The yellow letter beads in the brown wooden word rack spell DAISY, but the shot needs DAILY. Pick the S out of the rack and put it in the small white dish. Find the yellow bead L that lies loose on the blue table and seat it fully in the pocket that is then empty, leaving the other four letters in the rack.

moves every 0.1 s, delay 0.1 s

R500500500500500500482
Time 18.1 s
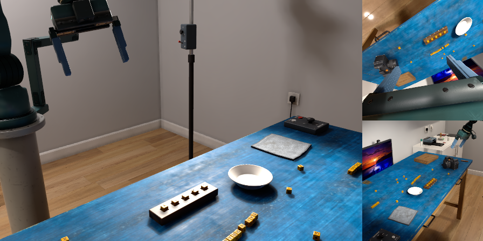C520 R456528415531590470587486546110

R502503500501503499500
R506506499502508497464
R511513498504517494500
R517518496507525491480
R522524495509533487500
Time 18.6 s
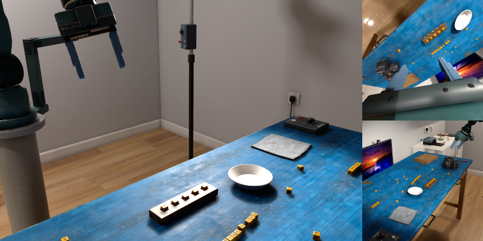C520 R459531414531590468592479532064

R527528493511539484500
R529532493512542482482
R530532492512543481500
R530532491513543481482
R530532490513544480500
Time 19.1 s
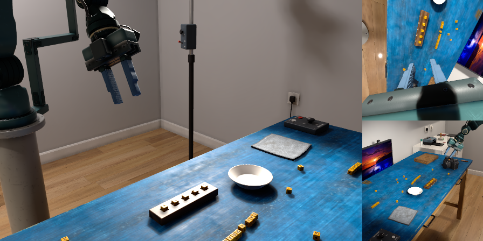C520 R472545410533587463582454465027

R530533490514543479500
R530533489514543477500
R529533488515543477500
R528533489515542476500
R524535490515541476500
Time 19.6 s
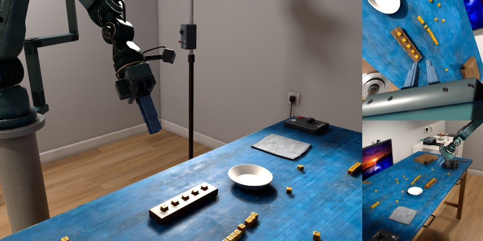C520 R486561405536584458518450415019

R520537490516541475500
R515539491517540475500
R510541492517538475500
R505540494516535477500
R501534495513528481500
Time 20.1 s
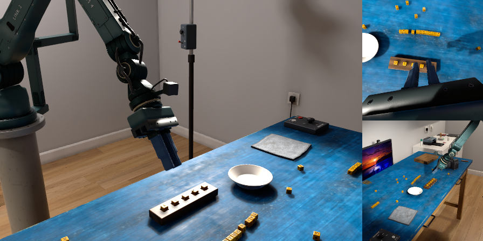C520 R494580400541579454445481419019

R500526497510520486500
R499518498
R500510499
hold
R500501500500500500500
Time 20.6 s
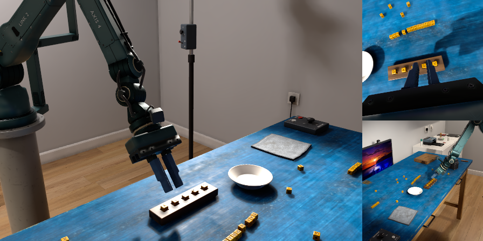C520 R494590399543578453426500433019

hold
hold
R502504498
R503508497
R503512496
R502512497
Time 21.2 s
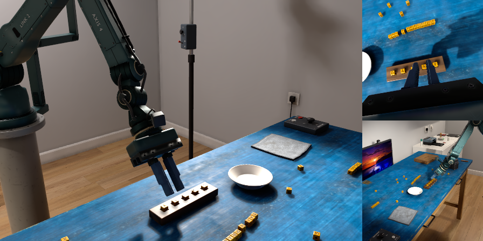C520 R495592399542578453426500433019

R502511498
R501509499
R501506499
R500504500
hold
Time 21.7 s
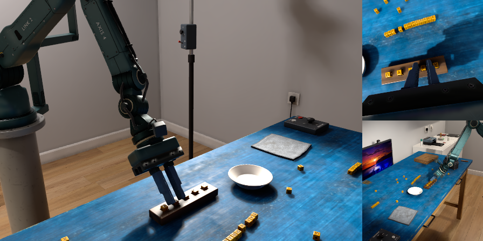C520 R495597398542578453426500433019

hold
hold
R500500500500500500481
hold
hold
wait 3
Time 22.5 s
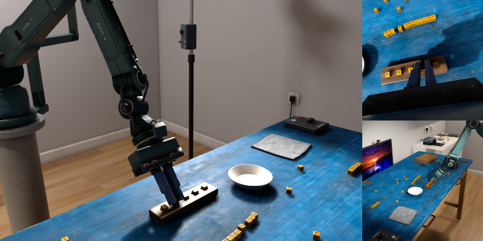C520 R495597398542578453426500433011

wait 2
R500495500
R501489501
R507481505500498500500
R515479510500496500500
R529482518500493500500
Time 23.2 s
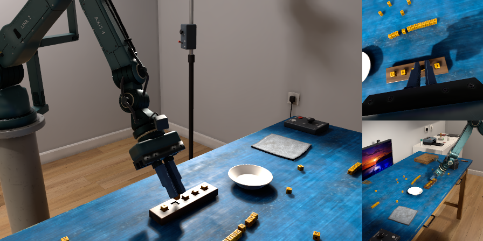C520 R497592399543578454427500432011

R539489525500490500500
R547495530500488500500
R548498531500488500500
R548500531500489500500
R548500531500489500500
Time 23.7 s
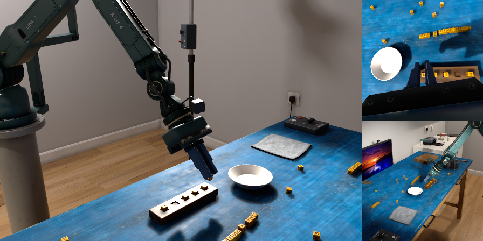C520 R517588411550578462440500420011

R548501531500488500500
R546501530500488499500
R539505526500490499500
R530509520500492500500
R518511512
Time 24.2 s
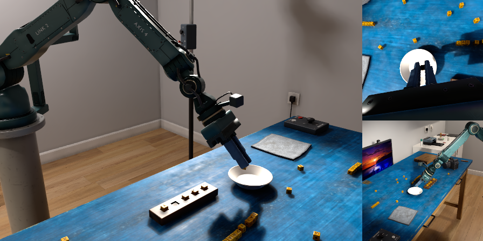C520 R538589425556578471455500411011

R509510505
R502507502
R500503500
hold
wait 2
R500504500
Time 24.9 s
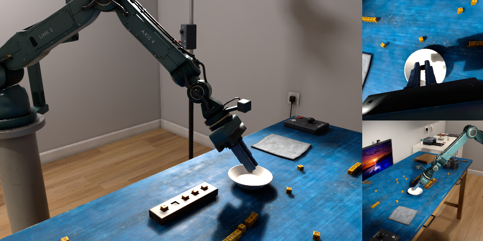C520 R542593427557578473457500410011

R500508500
R500511500
R500510500
R500510500
R500508500501499499500
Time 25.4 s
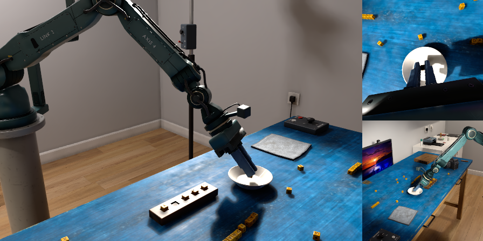C520 R542597427557578473457500410011

R500505500
R500503500500500500513
hold
R500500500500500500500
R500500500
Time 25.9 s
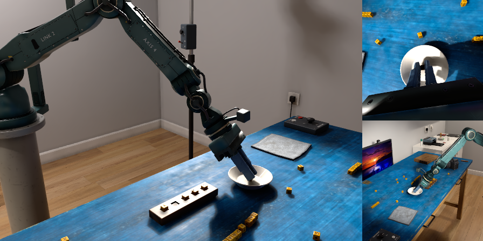C520 R542599427557578473457500410012

hold
hold
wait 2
R501494500
R502489498
R510483494500498499500
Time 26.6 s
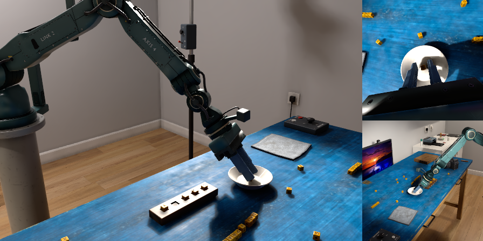C520 R542597427557577473458500409024

R518483489499496499500
R529487483499494498500
R536494479499493498500
R535500480499493497500
R529504484499494498500
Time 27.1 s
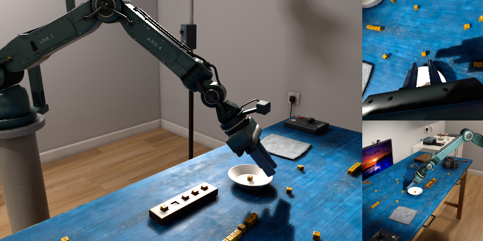C520 R554592420561576477465500406024

R519506490
R512506494500498499500
R505504498
hold
hold
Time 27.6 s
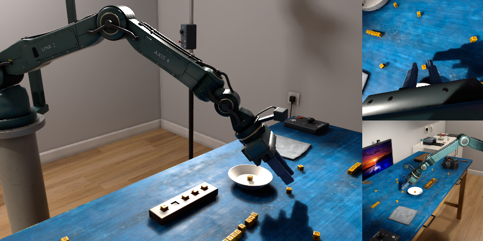C520 R561594416564574480470500405024

hold
R502504500
R504508499
R505512499
R504512499
R503511500
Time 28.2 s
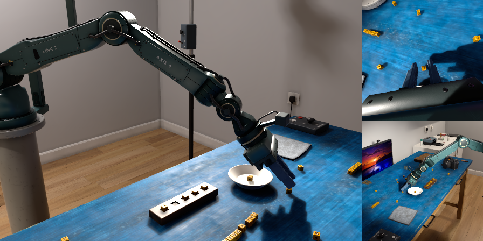C520 R563597416564574480470500405024

R502509500
R501505500
R500504500
R500501500
R500501500500500500476
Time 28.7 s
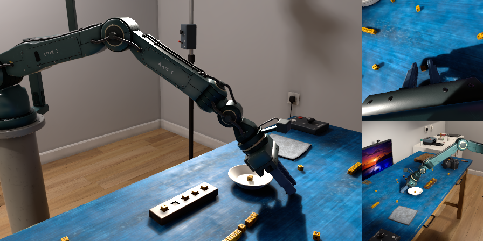C520 R563600415564574480470500405024

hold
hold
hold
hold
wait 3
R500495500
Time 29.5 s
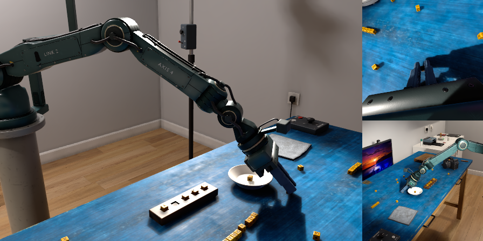C520 R563600415564574480470500405011

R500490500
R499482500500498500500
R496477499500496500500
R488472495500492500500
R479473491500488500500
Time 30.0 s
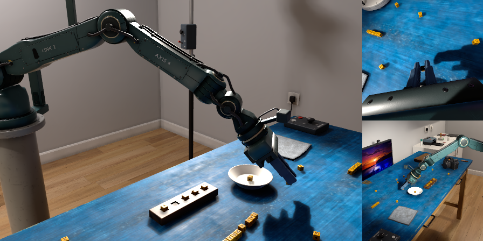C520 R562593415565574482473500404012

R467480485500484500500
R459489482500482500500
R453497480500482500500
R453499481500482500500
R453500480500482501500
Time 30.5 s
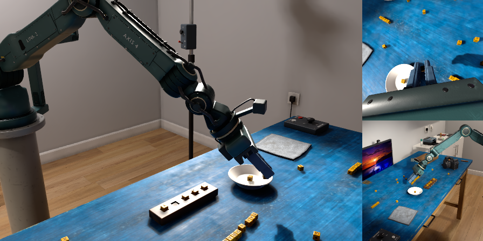C520 R544586408567574500500500400012

R454502480500482501500
R456509482500482500500
R461517484500483500500
R473525489500487500500
R485528493500491500500
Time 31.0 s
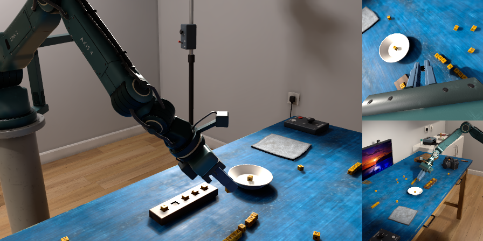C520 R523590400564574519529499404011

R494526498
R498520499
R500513500
R500506499500500501513
R500502500
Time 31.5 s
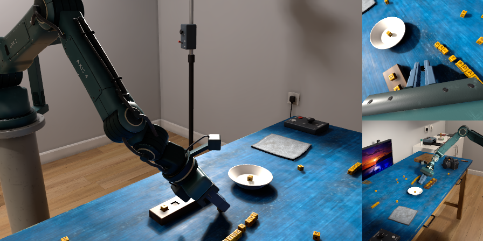C520 R521600399563574522534500406011

hold
hold
hold
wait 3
R500497500
R500493500
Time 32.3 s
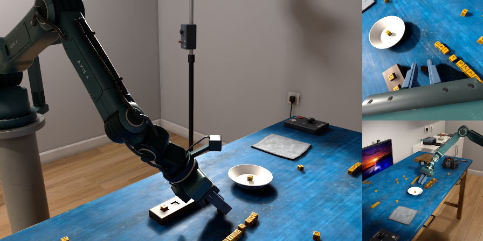C520 R521600399563575522534500406024

R500489500
R500489500500501500500
R500492500500504500500
R500496500500510500500
R500499500500518500500
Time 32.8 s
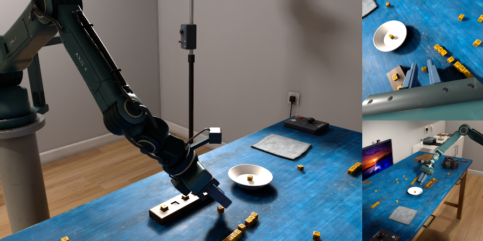C520 R521596398563575521532500405024

R500499499500525501500
R500498500500532501500
R500498499500538501500
R499498499500541501500
R499498499500542501500
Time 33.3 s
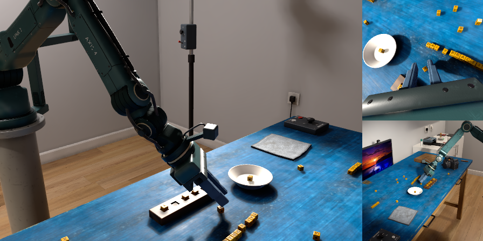C520 R521596398565575493488500401024

R498497499500542501500
R498498499500542501500
R498498499500542500500
R497499499500541500500
R497498500500536500500
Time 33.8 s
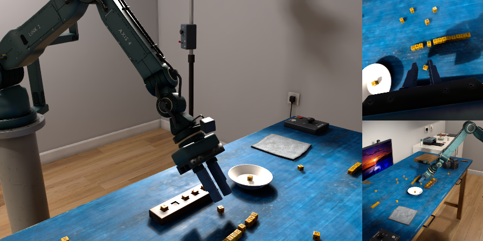C520 R520594398545576453428500431024

R498499500500529501500
R499499500500518500500
R499500500500508500500
R499500500500502500500
hold
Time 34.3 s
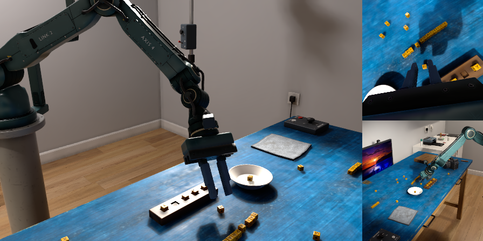C520 R519594398522576439406500466024

hold
hold
R501504498
R501508496
R501511495
R501512496
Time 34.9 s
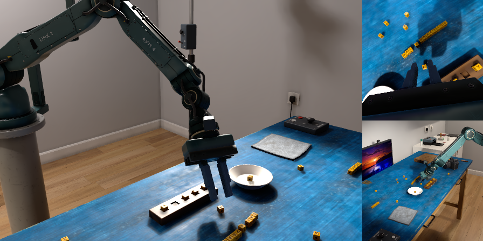C520 R519595397522576439406500466024

R501512497
R500509498
R500505499
R500503500
R500502500
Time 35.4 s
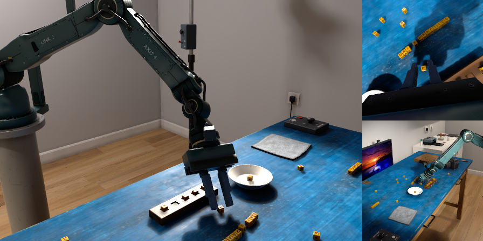C520 R519600396522576439406500466024

hold
R500500500500500500476
hold
hold
hold
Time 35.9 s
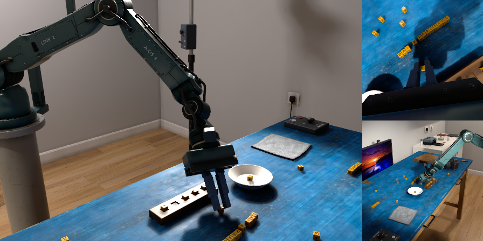C520 R520600396522576439406500466011

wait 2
R500497500
R500493500
R500489500
R500488500500499500500
R500490500500496500500
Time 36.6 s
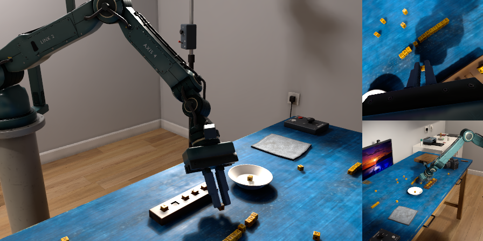C520 R519598396522576439406500466011

R500493500500492500500
R498494500500486500500
R497491500500479500500
R492491501501470500500
R487492502501463500500
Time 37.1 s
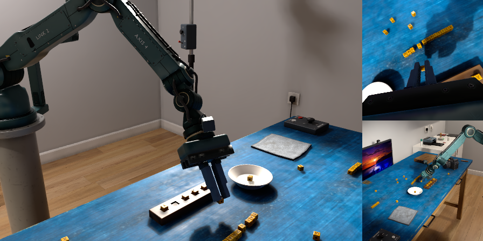C520 R519594396532576444413500450011

R483495503501460500500
R483497503500461500500
R483498503500461500500
R483499503500461500500
R482499503500461500500
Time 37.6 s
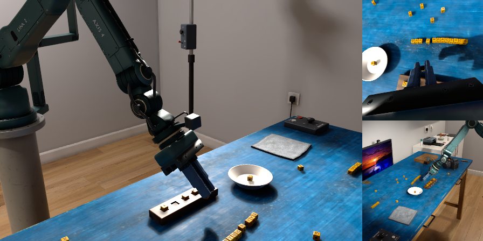C520 R512592397559577474460500408011

R481499503500459500500
R481500504500458500500
R481501504501458500500
R481502504501460500500
R481503503500462499500
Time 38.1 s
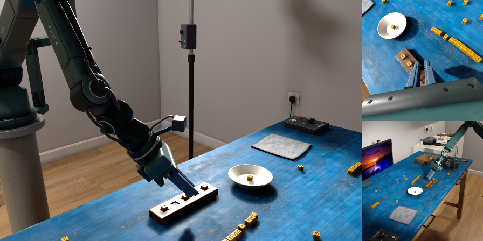C520 R503591399562577516526500403011

R484504502500469499500
R488505501500477500500
R494505501500487500500
hold
R500502501500499500500
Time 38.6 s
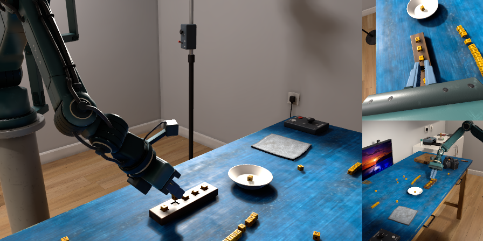C520 R496593400548576543566500425011

R500501500
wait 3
R500501500
R500503501
R500505501
R500505501
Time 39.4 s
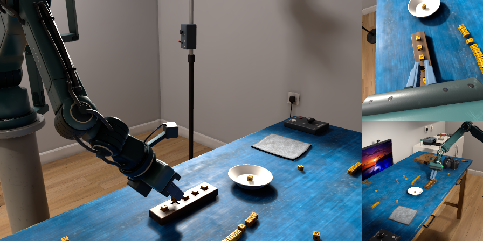C520 R496594400548576543567500426011

R500505500
R500505500
R500505500
R500504500
R500503500
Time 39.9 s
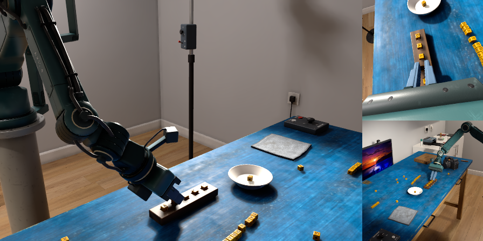C520 R496597400548576543567500426011

R500500500
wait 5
R500500500500500500510
R500500500500500500508
hold
hold
hold
R500497499
